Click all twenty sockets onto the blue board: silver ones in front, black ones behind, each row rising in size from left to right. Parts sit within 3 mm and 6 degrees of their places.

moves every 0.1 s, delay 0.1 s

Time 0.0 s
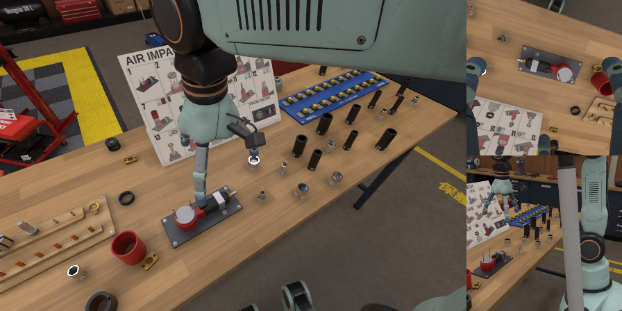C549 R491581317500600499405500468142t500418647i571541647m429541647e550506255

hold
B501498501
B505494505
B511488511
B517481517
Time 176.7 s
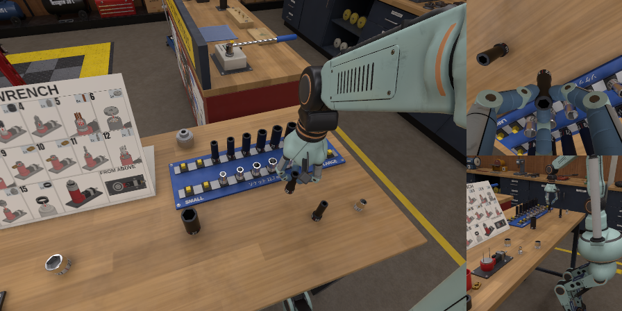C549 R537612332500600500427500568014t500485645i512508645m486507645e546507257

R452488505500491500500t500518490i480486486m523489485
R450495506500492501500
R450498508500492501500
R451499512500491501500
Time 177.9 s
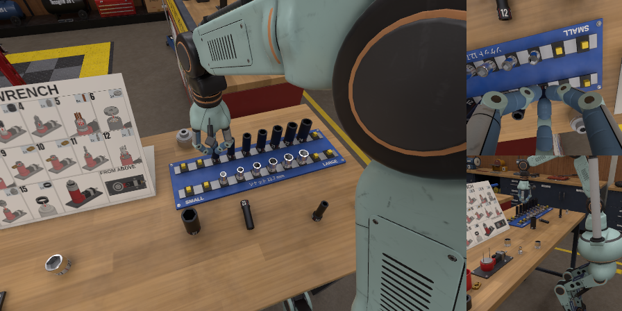C549 R487607349501600500409500542007t500488646i510505646m490506646e532515280

Rt500504500i496498500m503498500
Rt500502500i498499500m502499500
R502502496t500485500i513507500m487507500
R506506490t500486499i516509500m484509500
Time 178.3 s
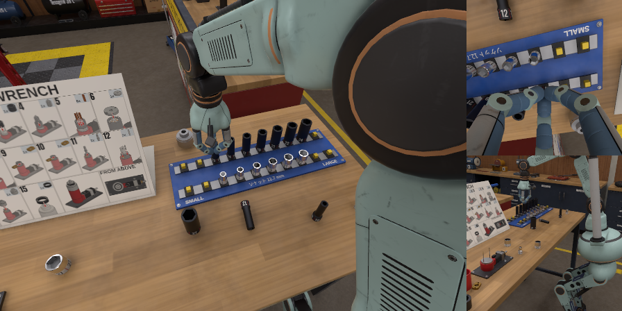C549 R487607349501600500409501542002t500491647i507504647m492504647e532515280

R510509484500504500500t500484500i515509500
R512510482500510501500
R512511481500515501500
R512511481500517500500t500498500
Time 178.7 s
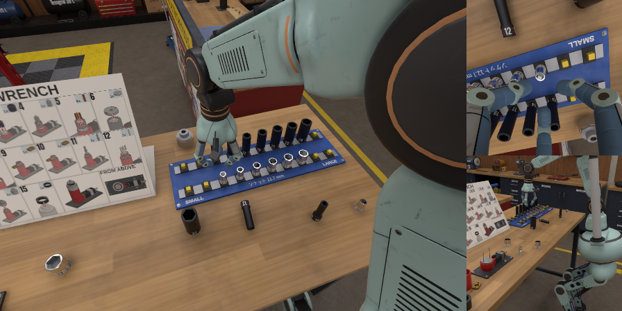C549 R491611342500600500414500551037t500474647i523513647m477513647e535513276

R512511481500517500500
R512511481499517500500
R512510482499517500500
R511511482500517500500
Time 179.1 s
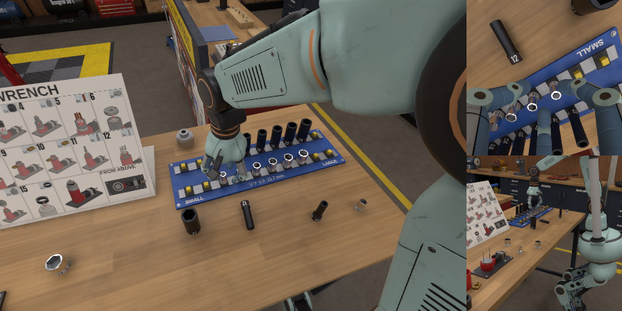C549 R497616334500600500430500572039t500473647i524514647m476513647e538511271

R511511482500517500500
R512511481500517500500
R512510481500517500500
R512511481500517500500
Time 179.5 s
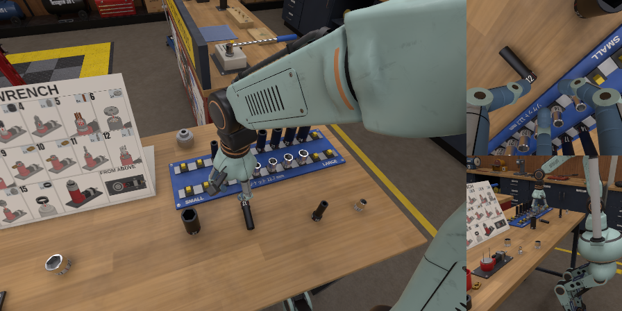C549 R502620326500600500451500587039t500473647i524514647m476513647e541509266

R511511482500517500500
R511511482499517500500
R512511480499514500500
R514512479500510500500
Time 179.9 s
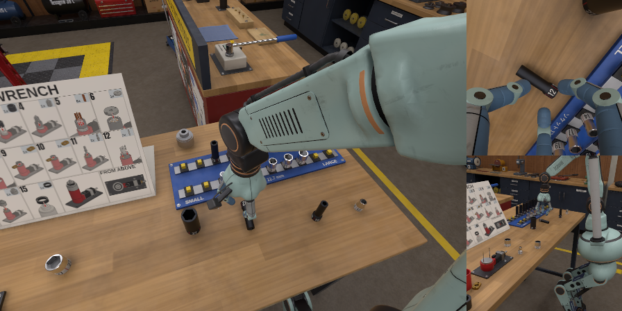C549 R507625318500600500474500597039t500473647i524514647m476513647e544508262

R512511481500506500500
R510509485
R506506491
R502502496
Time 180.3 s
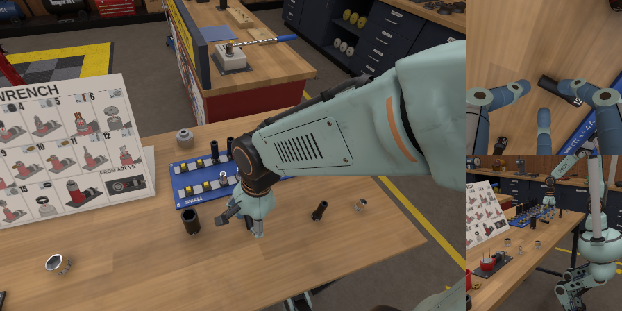C549 R512630310500600500482500598039t500473647i524514647m476513647e547507258

hold
hold
R500501501
R500509501
R499517502500499500500
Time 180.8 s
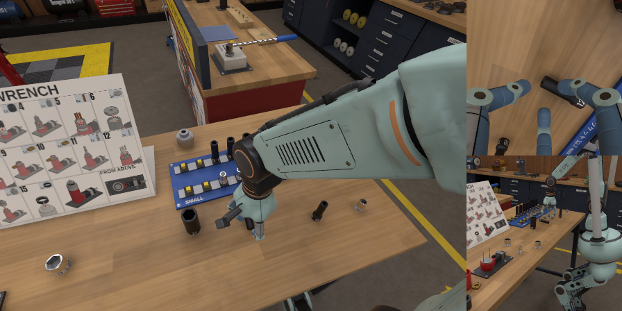C549 R512630310500600500482500598039t500473647i524514647m476513647e547507258

R499519501
R500517500
R500510500
hold
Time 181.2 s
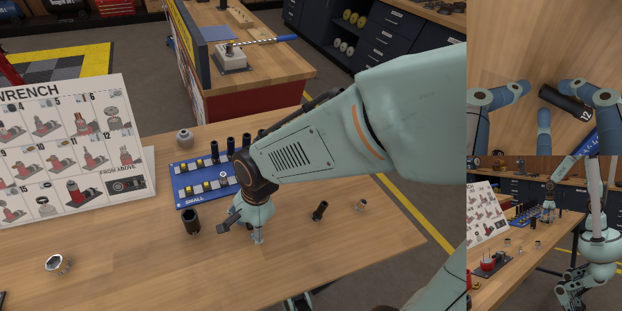C549 R512637310500600500481500598039t500473647i524514647m476513647e543508263

hold
hold
R500501500
hold
R500502500
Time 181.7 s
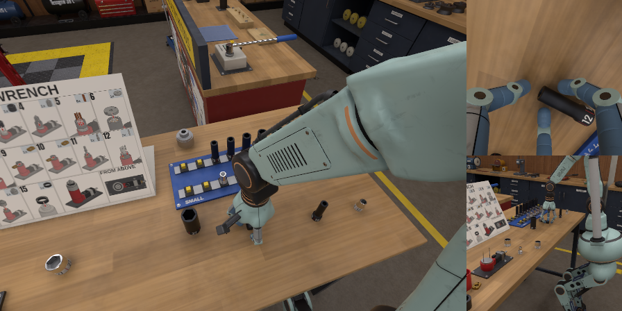C549 R511638310500600500481500598039t500473647i524514647m476513647e543508264

R500502500
R500503500
hold
R500502500
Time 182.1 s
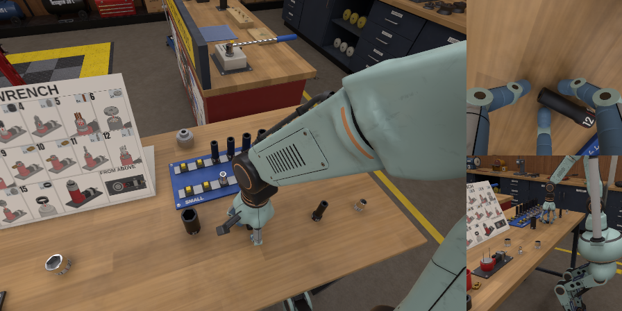C549 R511639310500600500481500598039t500473647i524514647m476513647e542509265

R500502500
R500503500
R500500500
Rm500501500
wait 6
R500499500
hold
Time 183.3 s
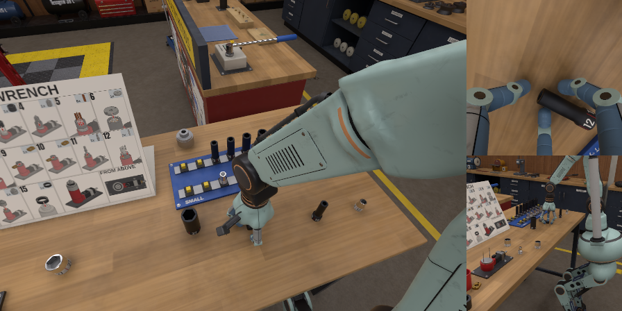C549 R511640310500600500481500598039t500473647i524514647m476514647e542509265

hold
hold
Ri494497501m505496501
Ri491495498m509495498
Ri491494498m509494498
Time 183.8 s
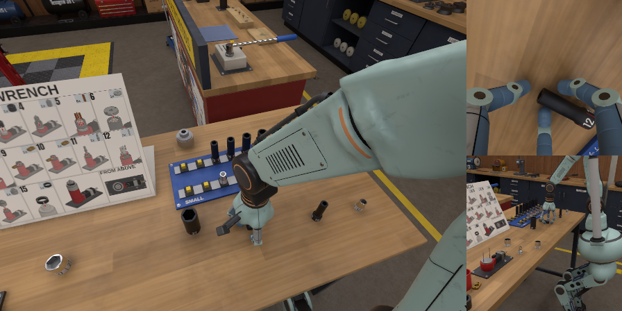C549 R511639310500600500481500598036t500473647i522513647m478513647e542509265

Ri490494496m510494496
Ri490494496m510494496
Ri489495496m511496496
Ri490497496
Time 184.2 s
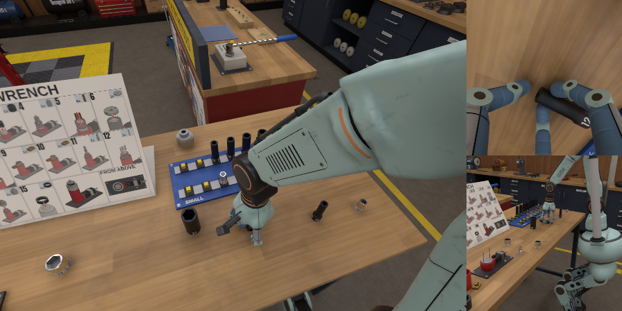C549 R511640310500600500481500598027t500473647i517507646m483507646e542509265

Ri490499497m510499497
hold
hold
Ri506503499m494503499
hold
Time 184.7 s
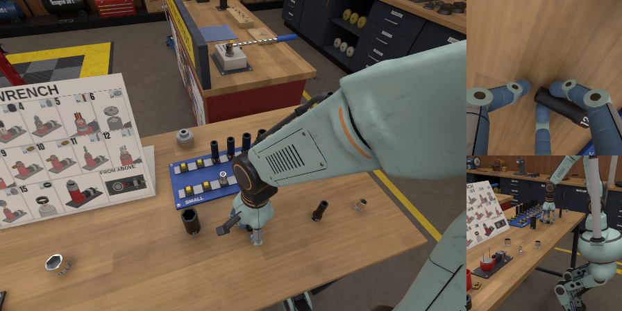C549 R511639310500600500481500598026t500473647i516507646m483507646e542509265

Rm494503499
Ri507504500m493505500
Ri505505501m495505501
Ri503504501m498504501
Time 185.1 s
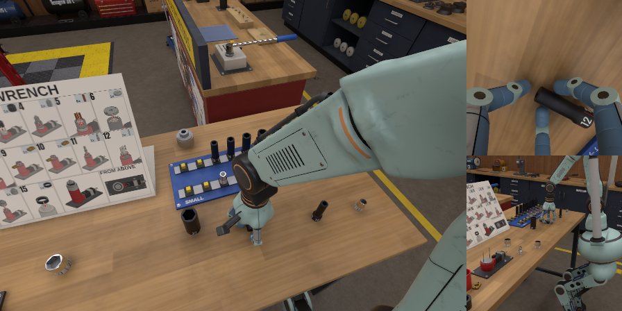C549 R511639310500600500481500598035t500473647i522510645m477510645e542509265

Rm500502501
Ri499501501m501501501
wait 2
R500501500
hold
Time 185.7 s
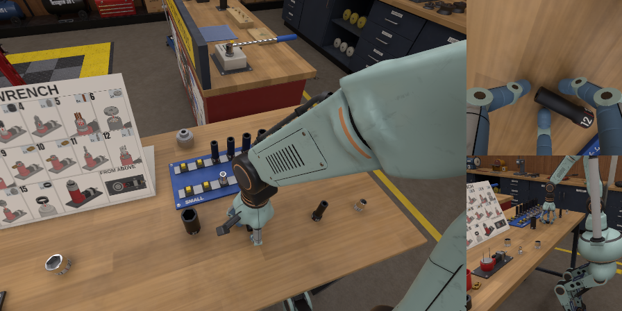C549 R511639310500600500481500598041t500472647i525514647m475514647e542509265

hold
hold
Ri494497501m506497501
Ri491495499m509495499
Ri490495498m509495498
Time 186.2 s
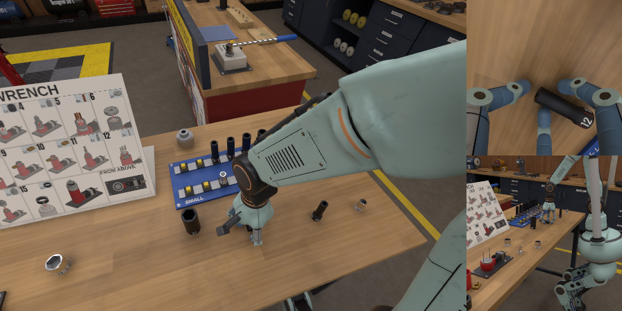C549 R511640310500600500481500598038t500472647i523513647m477513647e542509265

Ri489494496m511494496
Ri489494496m510494496
Ri489494495m511494496
Ri489496495m510497496
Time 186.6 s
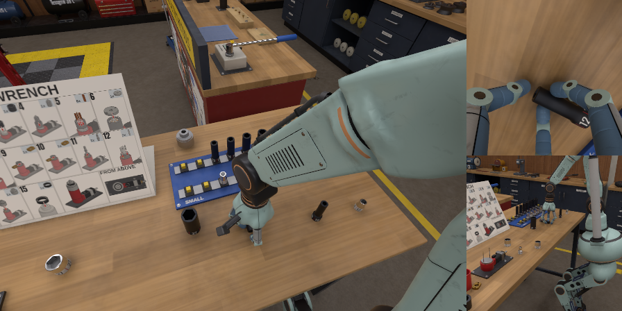C549 R511640310500600500481500598027t500472647i516507646m483507646e542509265

Ri489499495
Ri489499496m510500497
hold
hold
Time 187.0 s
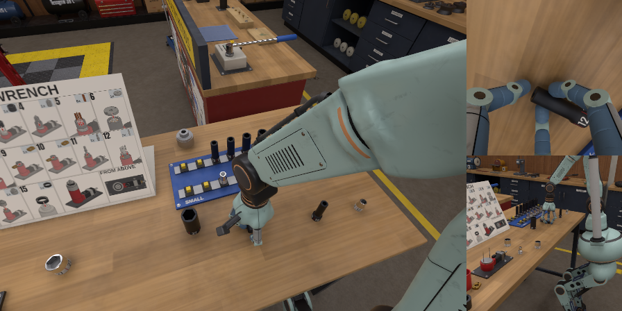C549 R511640310500600500481500598026t500473647i516506645m483507646e542509265

R500497501
R500494502
R500492502500500501500
R500493502
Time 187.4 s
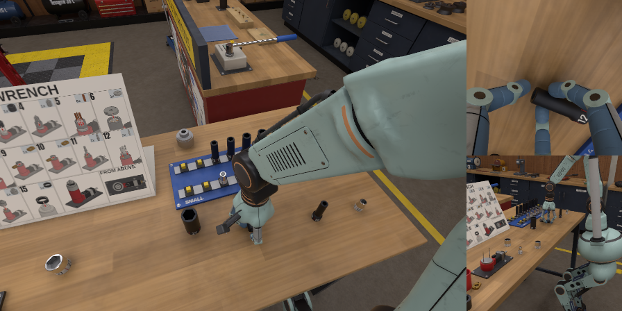C549 R511638311500600500481500598026t500473647i515506645m482507646e542508265

R500495501
hold
hold
hold
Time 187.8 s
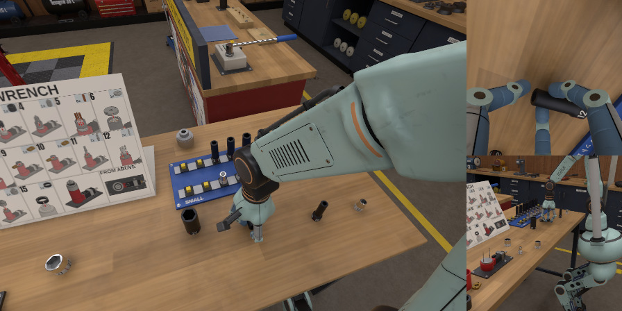C549 R511637311499600500481500598026t500473647i515506645m482507647e543508263

R499495503
R498491505
R498489507
R498489507
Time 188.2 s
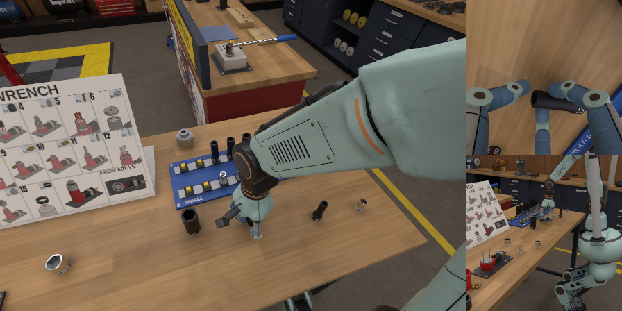C549 R511634312499600500481500598026t500473647i515506645m482507647e544508263

R498489508
R499490509501500499500
R498491510
R498492510
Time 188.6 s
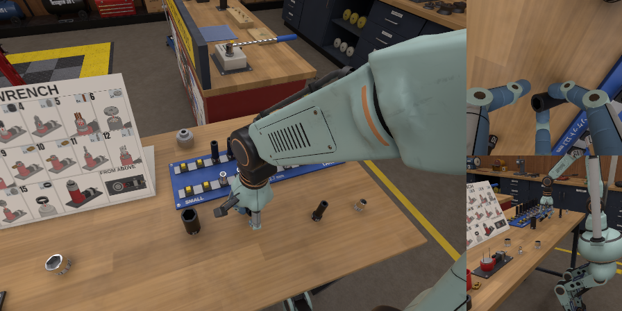C549 R510630316500600501481499598025t500473647i514506645m483507647e544508262

R498493511
R498494511
R498495512
R498496512
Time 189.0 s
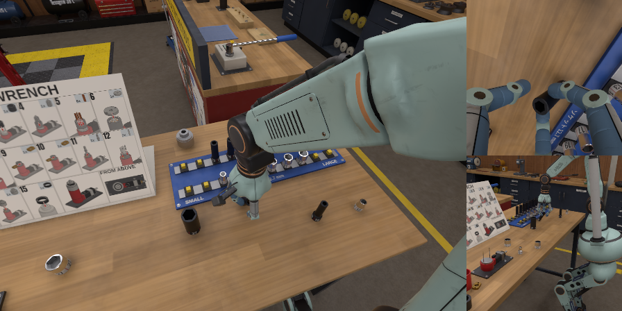C549 R509627321500600500481500598025t500473647i514506645m483507646e544508263

R497496512
R497497511
R499499507
hold
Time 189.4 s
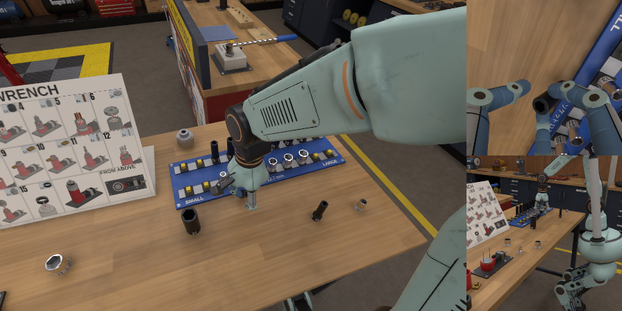C549 R508626326500600500481500598025t500473647i514506645m483507646e542509266

hold
hold
R499499501493500498500
R499498502486500496500
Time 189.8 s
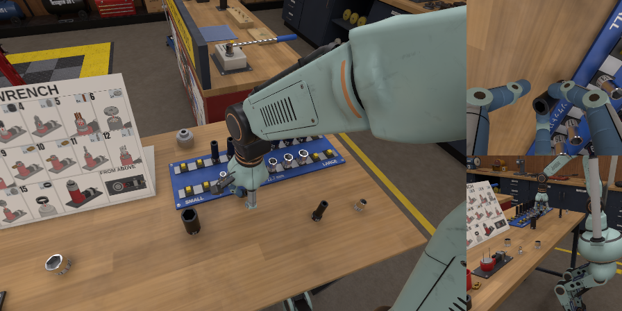C549 R508626326501600499481501598025t500473647i514506645m483507646e542509266

R499499503483500494500
R499499502483500494500
R499499502483500495500
R499499503483500495500
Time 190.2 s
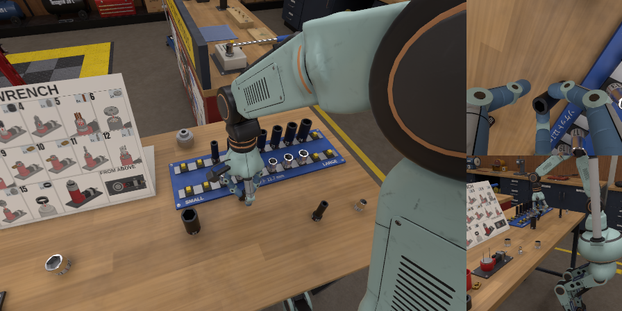C549 R508625326508596475482526595025t500473647i514506645m483508646e536513277

R500500503483500494500
R499501503483500494500
R499502503483500494500
R499502503484500495500
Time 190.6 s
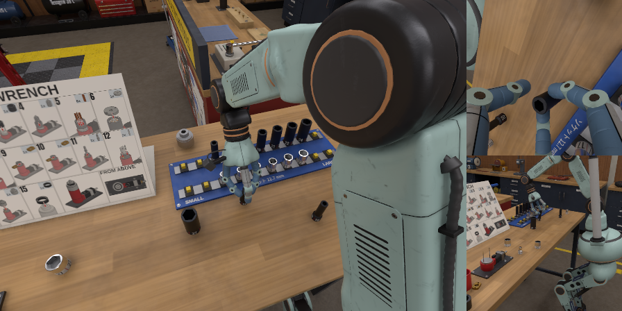C549 R508625327516586451485551585025t500473647i514506645m483508646e530521291

R500501502490500497500
R500500500
hold
hold
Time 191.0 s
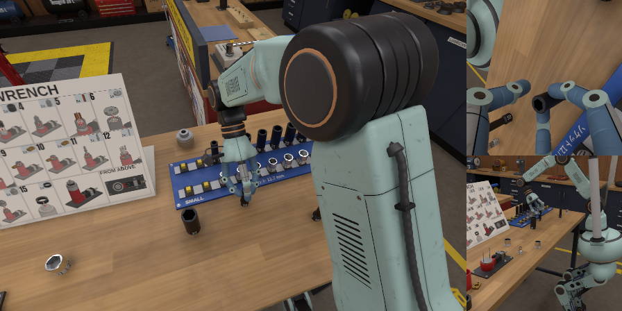C549 R508625327519579441487561578025t500473647i514506645m483508647e527527298

hold
R500501500
R500502500
R500503500
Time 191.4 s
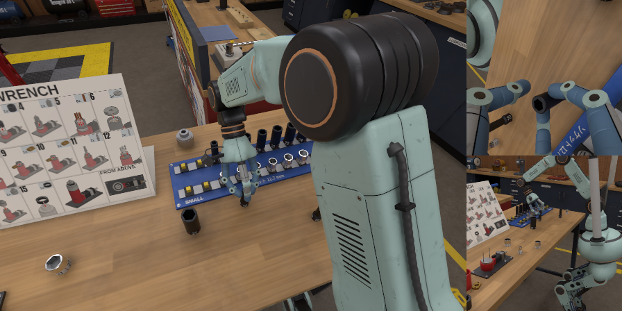C549 R508625327519579441487561578025t500473647i514506645m483508647e527527298

R500503500
R500502500
R500502500
R500503500
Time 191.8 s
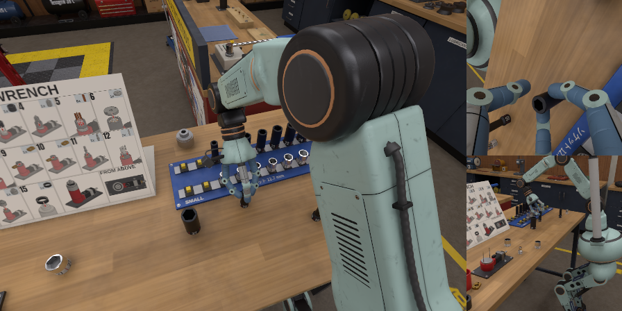C549 R508626327519579441487561578025t500473647i514506645m483508647e527528299

R500503500
R500503500
R500499500
hold
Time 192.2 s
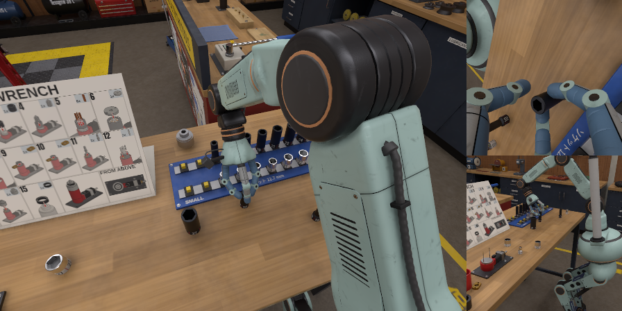C549 R508627327519579441487561578024t500473647i514505645m483507646e527528299

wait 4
Ri495500498m505499498
Ri499500500m501500500
Rt500498500i502501500m498501500
Rt500495500i504502500m496502500
Rt500492500i512508500m489507499
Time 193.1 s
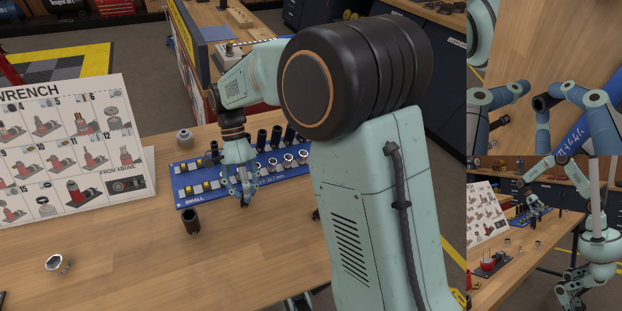C549 R508627327519579441487561578026t500472647i515506645m482508647e527528299

Rt500496500i513510501m490508500
Rt500501500i510508501m493506500
Rt500502500i504504501
hold
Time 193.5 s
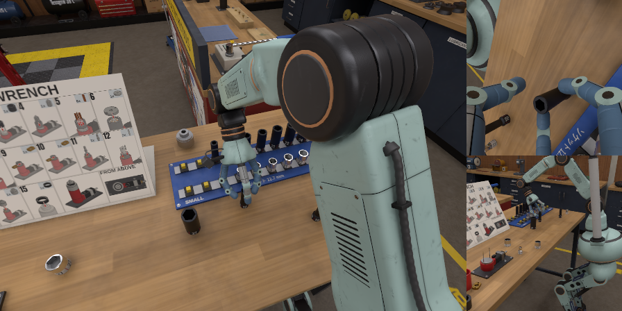C549 R508627327519579441487561578047t500467647i527514646m473515646e527528299

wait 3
R500497500
R500490500
R500486500504500501500
R501488499510500504500
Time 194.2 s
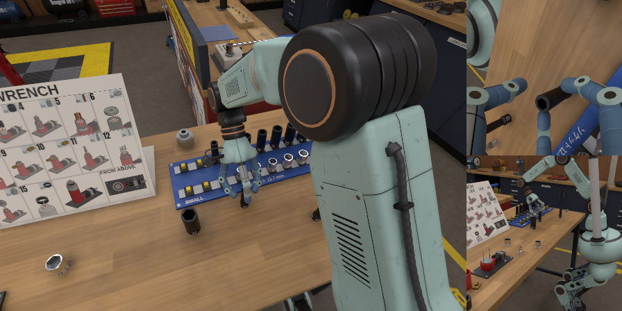C549 R508625327519579441487561578048t500468647i528516646m472515646e527527298

R501492498515499505500
R501493498517499506500
R500493499517499506500
R500493499516500506500
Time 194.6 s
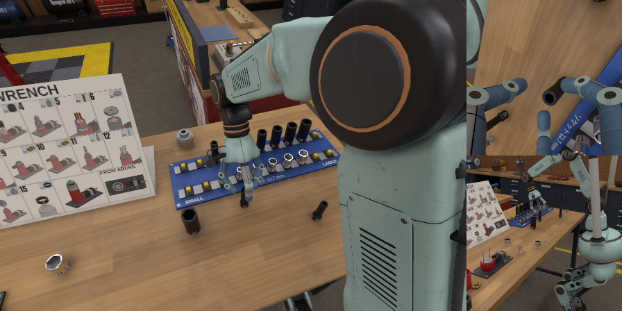C549 R508621327514590458483544588048t500468647i528516646m472515646e532519287

R501492499517500506500
R502492499517499506500
R502493499517499505500
R501494500517499505500
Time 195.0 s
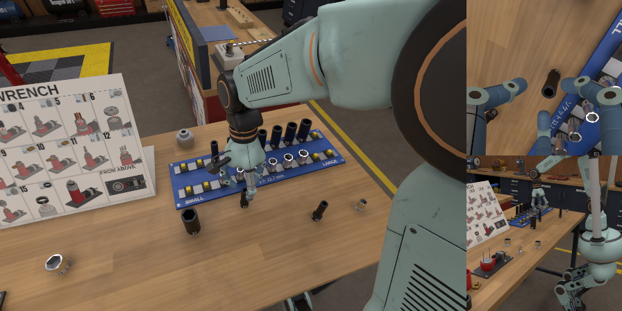C549 R508618327506598482479519596048t500468647i527516646m472515646e539511273

R501496500512500505500
R501498500506500503500
hold
hold
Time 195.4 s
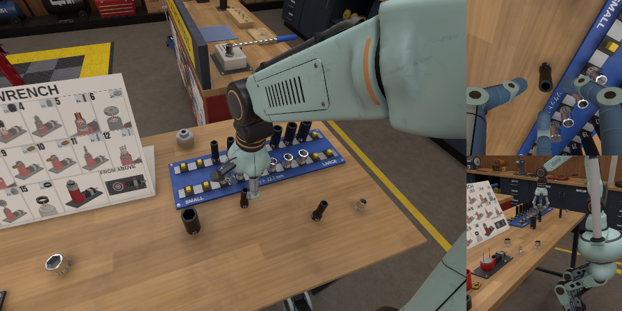C549 R508617328500600500478500598048t500468647i527516646m472515646e544508263

hold
R499507500t500512500i490495500m510495500
R498514500
R498517501t500512500i490494500m511494500
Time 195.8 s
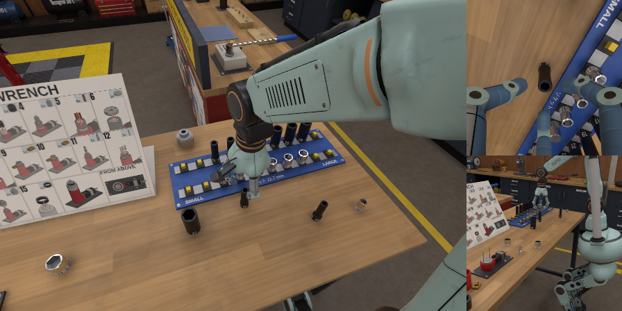C549 R508618328500600500478500598045t500470647i526515647m473515647e543508263

R498516500t500503500i495497500m505497500
R499513500t500506498i492495497m508496497
R500509500500500499500t500505500i496498500m504498500
Rt500505498i495497497m506497497
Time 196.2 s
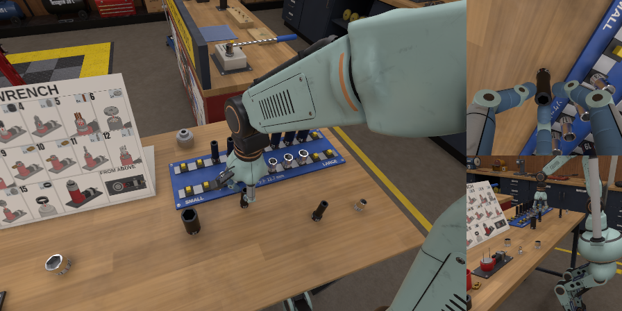C549 R507625328500600500478500598022t500481646i516509646m484509646e541509267

Rt500509495i489494494m513493493
R500501500t500515491i482489488m520488487
Rt500513494i484491491m516489490
Rt500511494i484492491
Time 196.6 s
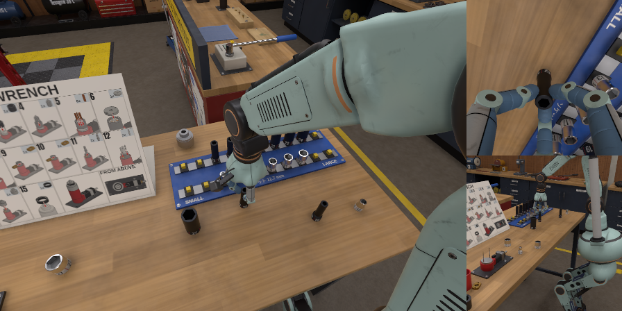C549 R508626328501600500478501598015t500485645i513507645m487509645e541509268

hold
Rt500512494i484493491
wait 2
R500491500
R497482501500499500500
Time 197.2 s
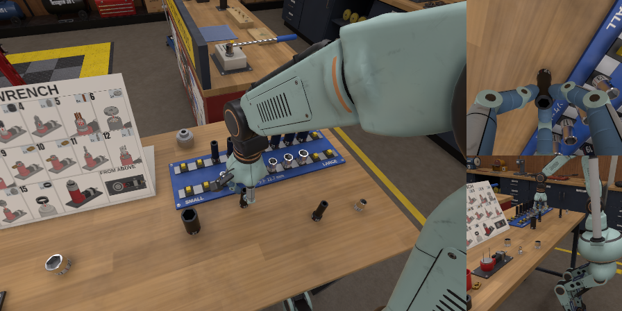C549 R508625328501600500478501598014t500484645i513507645m488508645e541509268

R489477503501494500500
R480477506500489500500t500513494i483493490m515488490
R473482508500485500500t500515492i480492488m517487488
R469489510500483500500t500517491i478490486m519485486
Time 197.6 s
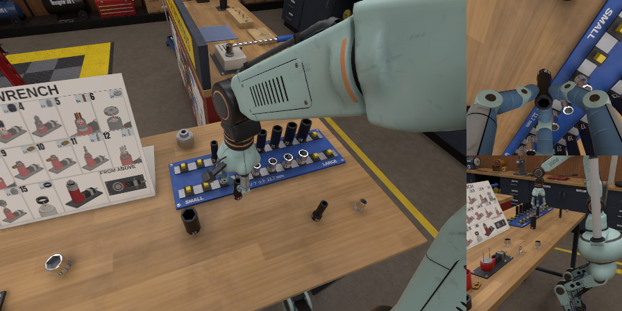C549 R502616330501600500467500594014t500485645i513507645m487508645e542509266

R468494511500483500500t500518490i477489485m521485485
R469495513500483501500
R471495517500483501500
R473495522500483500500
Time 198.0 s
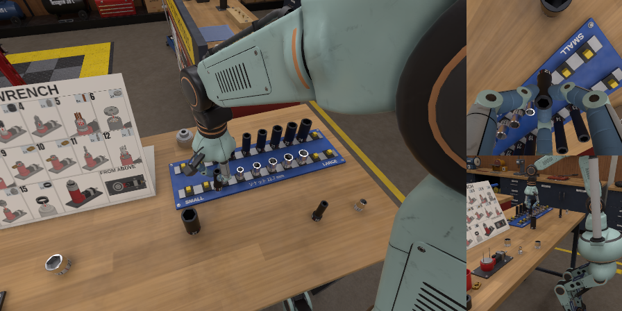C549 R488613335500600500444500583014t500485645i512507644m487508645e536511272

R477496526500482500500
R481496528500482501500
R485496530501483501500
R488497532501484500500
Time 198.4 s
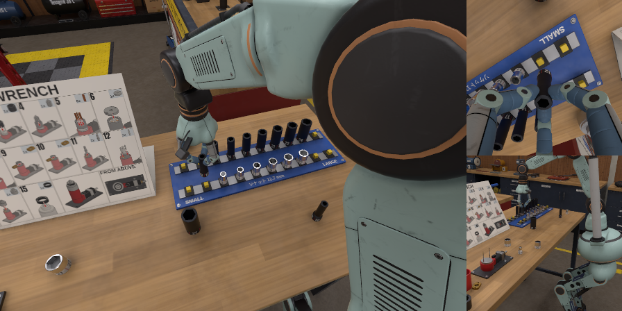C549 R479611346500600500424500565014t500485645i512507644m487508645e529516281

R489500532500488500500
R490503531500494500500
R493507522
R497510511501499500500
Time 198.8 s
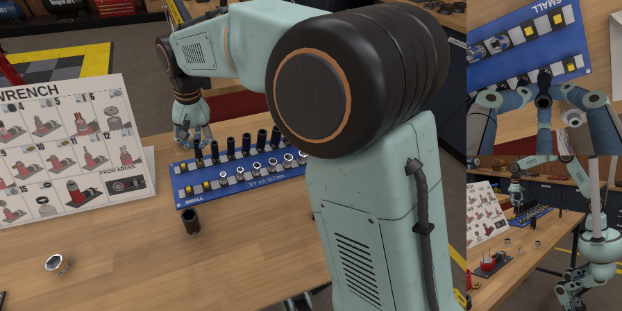C549 R474612360500600500415501553014t500485645i512507644m487508645e523524291

R499507503
hold
hold
hold
R500501500i478490486m520485485
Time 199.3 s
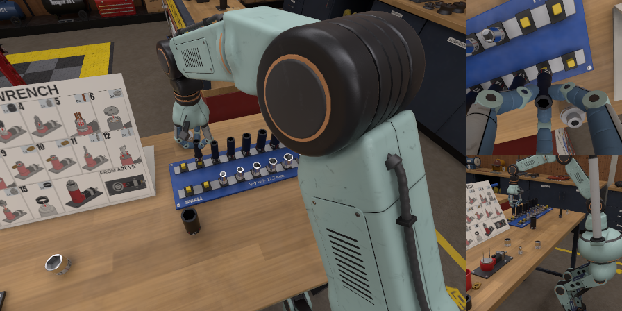C549 R474615362500600500415500553014t500485645i512507644m487508645e521526293

R500503500
R499504499500500499500
R499504499
R500504500
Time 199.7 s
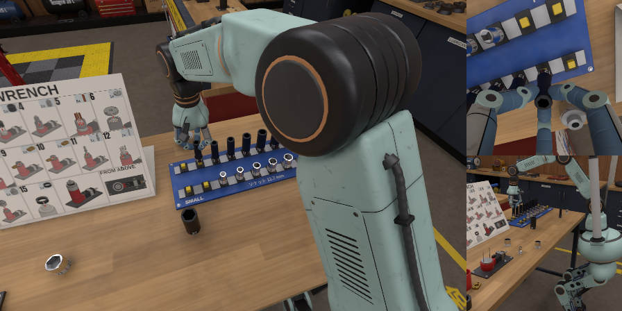C549 R473616361501600500415501553014t500485645i512507644m487508645e521526293

R501505500
R500505500
R500505500
R500505500
